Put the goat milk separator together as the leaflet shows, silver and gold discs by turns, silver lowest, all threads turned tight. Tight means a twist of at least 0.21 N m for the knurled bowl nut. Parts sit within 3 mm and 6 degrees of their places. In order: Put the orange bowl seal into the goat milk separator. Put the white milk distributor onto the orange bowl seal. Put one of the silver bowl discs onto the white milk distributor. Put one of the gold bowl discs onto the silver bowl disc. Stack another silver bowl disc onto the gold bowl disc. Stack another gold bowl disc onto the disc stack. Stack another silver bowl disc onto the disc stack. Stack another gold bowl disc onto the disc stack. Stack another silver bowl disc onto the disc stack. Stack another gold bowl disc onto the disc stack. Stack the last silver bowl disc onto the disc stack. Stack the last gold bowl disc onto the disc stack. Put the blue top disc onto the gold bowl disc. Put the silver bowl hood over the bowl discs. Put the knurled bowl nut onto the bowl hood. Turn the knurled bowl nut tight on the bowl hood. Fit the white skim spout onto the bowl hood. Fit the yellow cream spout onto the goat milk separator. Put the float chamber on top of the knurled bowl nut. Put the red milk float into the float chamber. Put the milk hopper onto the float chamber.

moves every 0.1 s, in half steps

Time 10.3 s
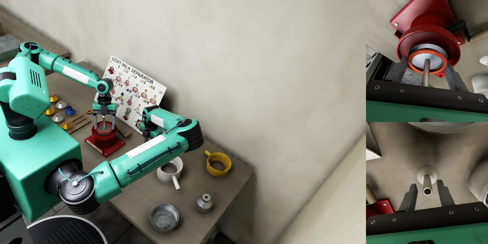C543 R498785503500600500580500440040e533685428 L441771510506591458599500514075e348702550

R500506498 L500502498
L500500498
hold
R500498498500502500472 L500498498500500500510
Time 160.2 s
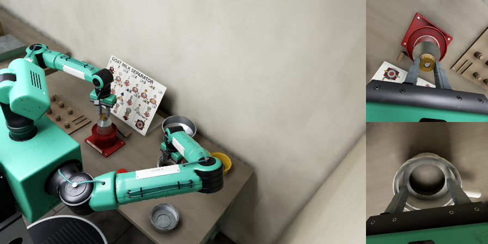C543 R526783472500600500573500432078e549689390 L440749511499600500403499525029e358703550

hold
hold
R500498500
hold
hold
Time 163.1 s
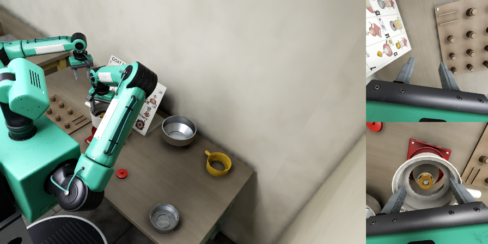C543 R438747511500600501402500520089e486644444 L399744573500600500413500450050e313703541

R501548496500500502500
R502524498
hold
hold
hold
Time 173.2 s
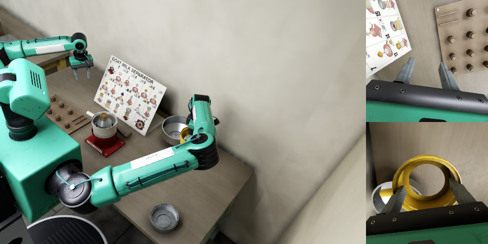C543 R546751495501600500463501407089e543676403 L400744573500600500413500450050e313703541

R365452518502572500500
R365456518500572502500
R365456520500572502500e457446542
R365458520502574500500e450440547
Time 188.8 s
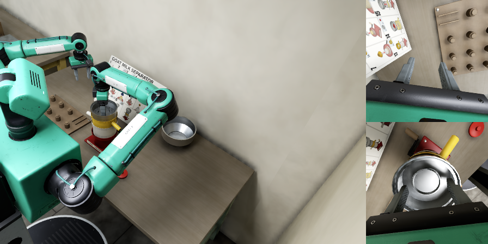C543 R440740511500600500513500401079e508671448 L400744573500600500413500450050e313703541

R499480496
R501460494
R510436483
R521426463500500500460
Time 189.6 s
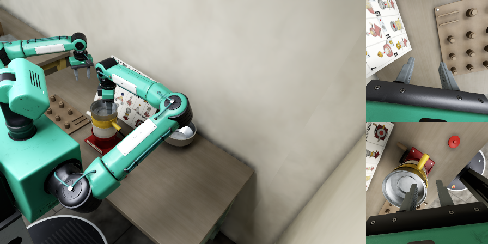C543 R452725492500600501514501401038e521662430 L400744573500600500413500450050e313703541

R556582406e568540436
R549600417e560550448
R543610428e553556459
R538616434e544560468
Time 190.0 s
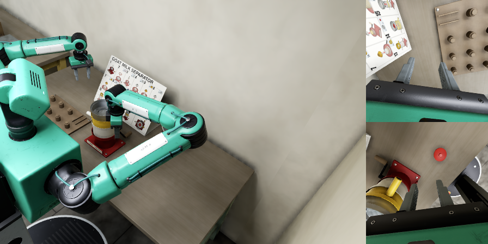C543 R463745475500600500513500401038e534671418 L400744573500600500413500450050e313703541

R533622441e537566477
R530624450e534570481
R525620458e527568488
R520610465500498500500e519566493
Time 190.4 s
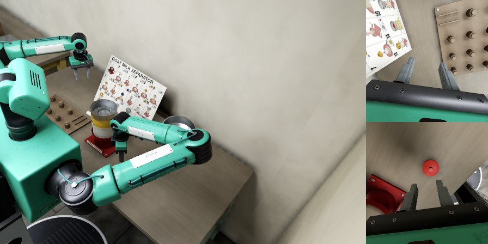C543 R469771465500600500513500401038e541685414 L400744573500600500413500450050e313703541

R511584476e510552501
R506554487500500500500e504534503
R501524496
R500506498
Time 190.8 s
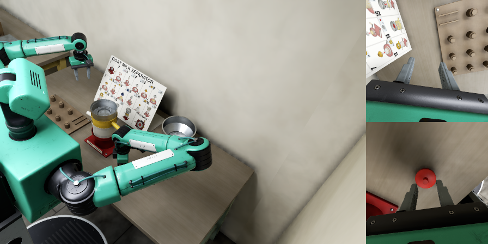C543 R471784462500600500514500401038e542693414 L400744573500600500413500450050e313703541

hold
hold
R500506498
R498516500
R496530501
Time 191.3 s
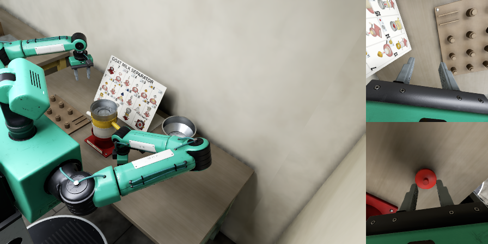C543 R470786462500600500514500401038e542694415 L400744573500600500413500450050e313703541

R496538501
R496534499
R498522498
R500510498
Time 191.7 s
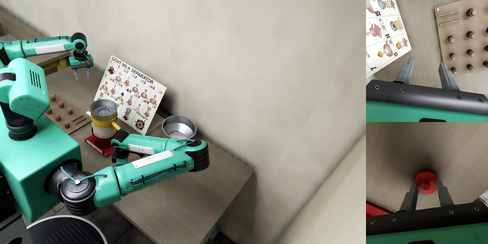C543 R470793462500600500514500401038e542699417 L400744573500600500413500450050e313703541

R502504498
hold
R500500498
R500500498500500500472
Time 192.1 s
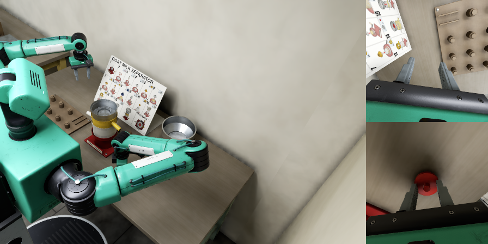C543 R470793462500600500514500401038e542700417 L400744573500600500413500450050e313703541

hold
hold
R499498496
hold
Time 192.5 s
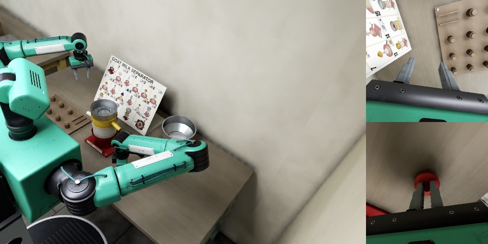C543 R470794462500600500514500401013e542700417 L400744573500600500413500450050e313703541

R500498498500500502497
R500498498500500502497
R500498498502500500497
R500500498502500500497
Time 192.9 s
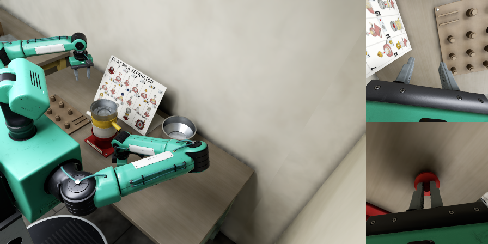C543 R470793462500600500514500401013e542700417 L400744573500600500413500450050e313703541

R502500498500500500497
R502498498500500500497
R500498498500500500506
hold
hold
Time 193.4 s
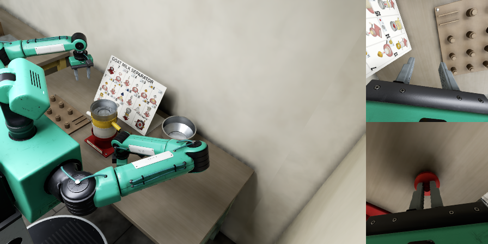C543 R470793462500600500514500401013e542700417 L400744573500600500413500450050e313703541

R502480498
R500456498e499468494
R496422503e499446490
R493392511e494432489
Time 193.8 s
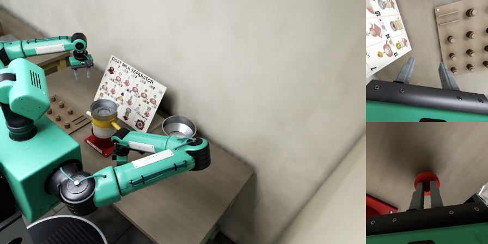C543 R469785463500600500514500401013e542694416 L400744573500600500413500450050e313703541

R488372520e489424491
R482368529
R475368538
R470370546500500498500
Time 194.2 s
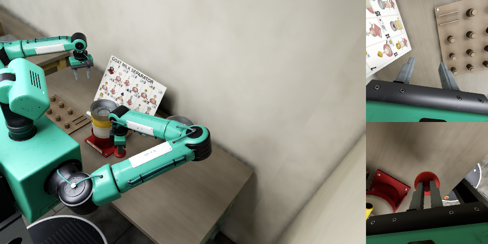C543 R466758469500600500514500401013e538678415 L400744573500600500413500450050e313703541

R465374555e460434530
R460380564e454440536
R455390573e446450548
R450400581e437458559
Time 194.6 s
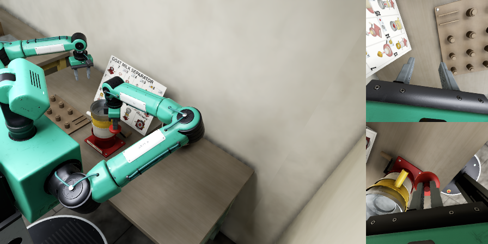C543 R458732482500600500514500401013e529665423 L400744573500600500413500450050e313703541

R442420592e427468570
R437444601e420482579
R437490599
R445526588
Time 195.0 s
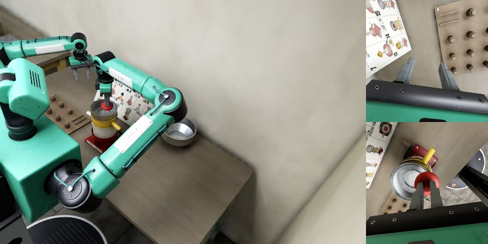C543 R444721502500600499514499401013e512661438 L400744573500600500413500450050e313703541

R465546557
R485544526
R499528504
hold
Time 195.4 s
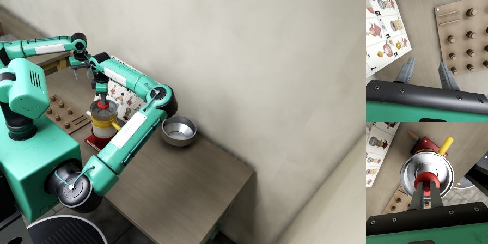C543 R440729511500600500514500401013e507666446 L400744573500600500413500450050e314703541

hold
hold
R499510496
R499524496
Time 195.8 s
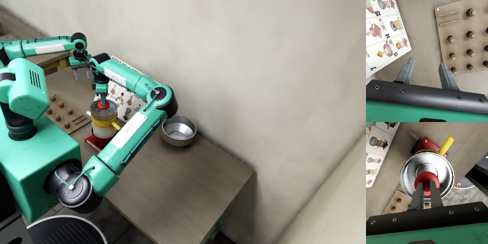C543 R439730511500600500514500401013e507666446 L400744573500600500413500450050e313703541

R499540496
R502548498
R502542498e499516508
R500528498e499510506
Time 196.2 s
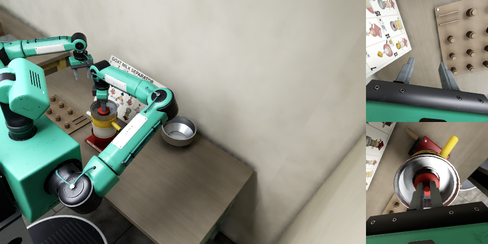C543 R440739511500600500514500401013e507670448 L400744573500600500413500450050e313703541

R499514496
R499506496500500500517
hold
hold
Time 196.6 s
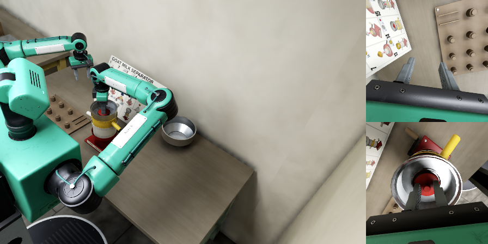C543 R439741511500600500514500401030e507671448 L400744573500600500413500450050e313703541

hold
hold
hold
R502480498
R502462498
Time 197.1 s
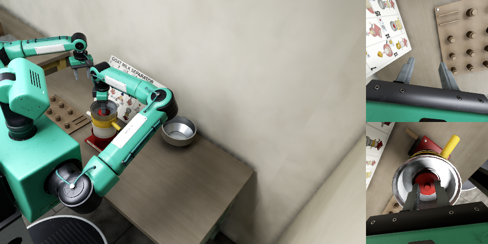C543 R440739511500600500514500401030e507670448 L400744573500600500413500450050e313703541

R501440496
R509430495
R540436497
R578460496500500500506
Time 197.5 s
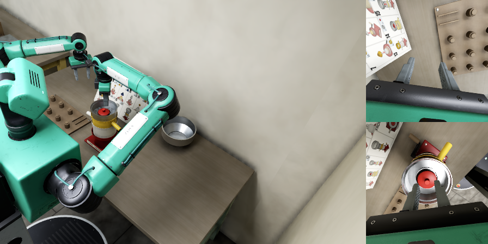C543 R445727511500600500514500401033e509665444 L399744573500600500413500450050e313703541

R610486493
R626508491e564518449
R628524491e562524449
R626534491e558532452
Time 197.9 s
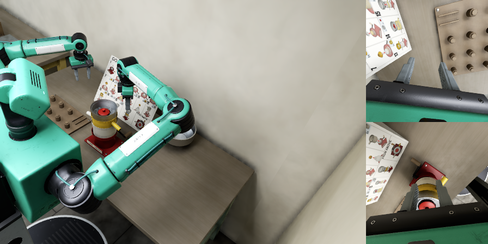C543 R471729510500600500514500401036e522668433 L400744573500600500413500450050e313703541

R624540492e554538454
R624546492e549540457
R622550492e543540460
R622554492e538540465
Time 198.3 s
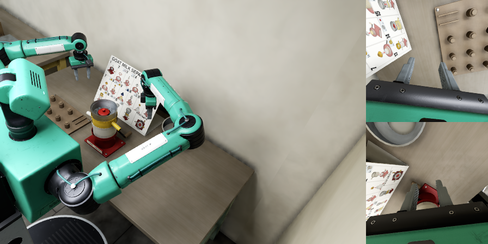C543 R497739509500600500514500401036e533676423 L400744573500600500413500450050e313703541

R618558492
R616560493
R616564493500500500500
R612566493
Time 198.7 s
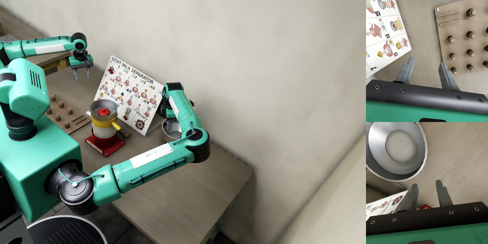C543 R522753508500600500514500401036e539685417 L400744573500600500413500450050e313703541

R604568494
R590564494
R564550496
R538532495
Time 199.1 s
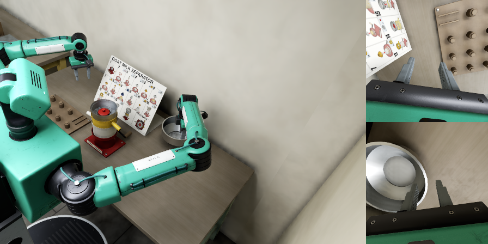C543 R539765507500600500514500401036e542694414 L400744573500600500413500450050e313703541

R516514496
hold
hold
R500498498
hold
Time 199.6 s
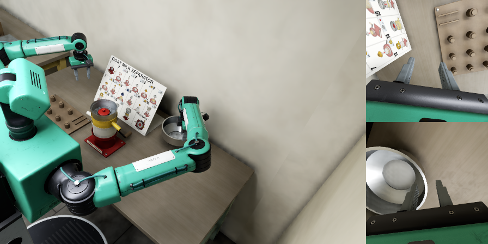C543 R540767507500600500514500401036e543695414 L400744573500600500413500450050e313703541

R498508500
R494524503
R492542503e494520517
R492556501e494524517
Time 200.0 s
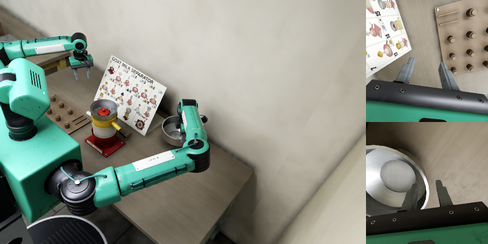C543 R539773508500600500514500401036e542697416 L400744573500600500413500450050e313703541

R494556501
R496548499
R500532498
R501514496
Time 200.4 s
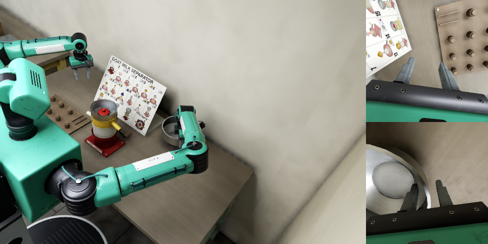C543 R538782508500600500514500401036e542702417 L400744573500600500413500450050e313703541

hold
hold
R500498498
R500498498500500500464
hold
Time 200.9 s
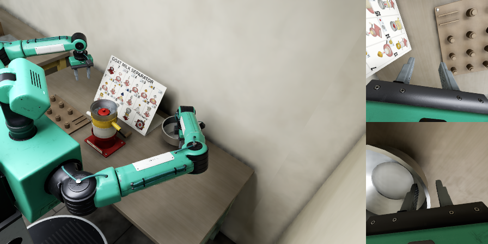C543 R538782508500600500514500401033e542702417 L400744573500600500413500450050e313703541

hold
hold
hold
hold
hold
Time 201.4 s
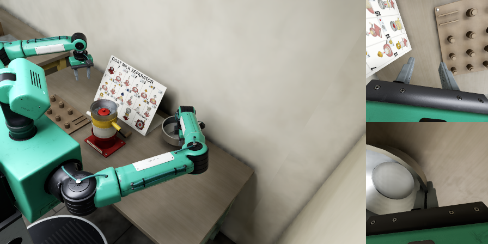C543 R538782508500600501514501401002e542702417 L400744573500600500413500450050e313703541

hold
R500484498
R497462496
R491426495
R482396488
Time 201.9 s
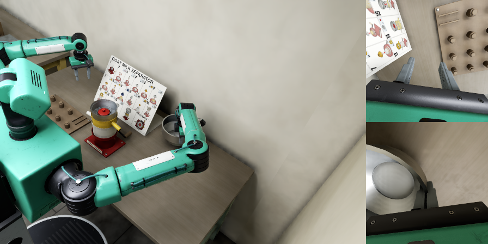C543 R538775508500600499514499401002e542698416 L400744573500600500413500450050e313703541

R467378480
R452378474e501436476
R440382474e497438478
R432388471e494442483
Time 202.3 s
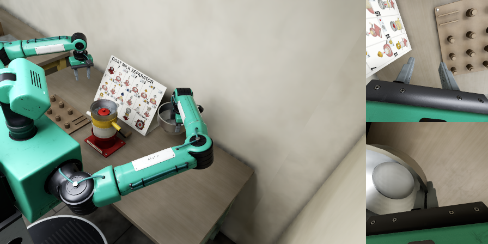C543 R529751503501600500514500401002e542685411 L400744573500600500413500450050e313703541

R421394470e490446487
R415398471e487448494
R406404474e484450500
R400410477e479450507
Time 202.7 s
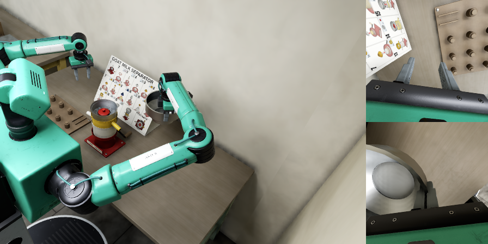C543 R511730498501600499514499401002e540674408 L400744573500600500413500450050e313703541

R393418482e472452518
R389426484e467454525
R382436490502502500500e462456533
R378444496e455458542
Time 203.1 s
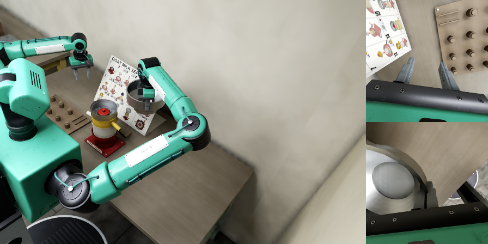C543 R488715495501600499514499401002e533663413 L400744573500600500413500450050e313703541

R375456502e448460551
R374468509e441466558
R373482517e436474567
R374500525e431484572
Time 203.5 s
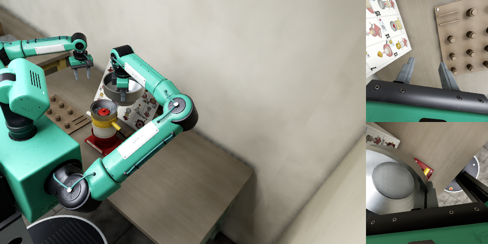C543 R461708497501600499513499401002e521655425 L400744573500600500413500450050e313703541

R387520529e433496571
R403536529e440508564
R438538520e462514545
R471532510e483514526
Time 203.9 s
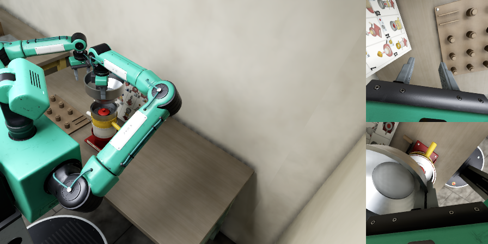C543 R441715503501600498513498401002e508655438 L399744573500600500413500450050e313703541

R494516501
R502504498
R502498498
hold
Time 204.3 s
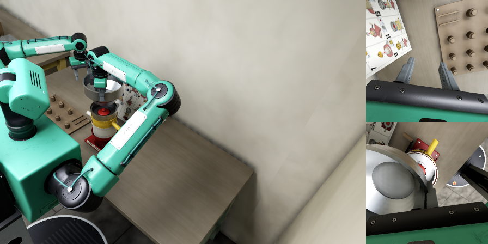C543 R440717503500600499513499401002e508656439 L400744573500600501413500450050e313703541

R499496496
R502496484
R506498467504500499500
R509498448
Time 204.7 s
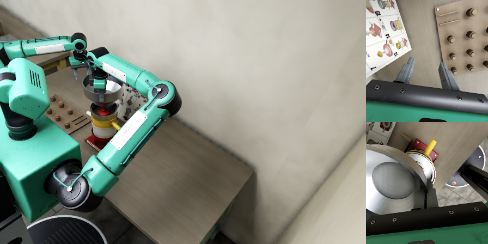C543 R440718500501600499513499401002e509656438 L400744573500600500413500450050e313703541

R510498440
R507498447
R505498461
R503498477
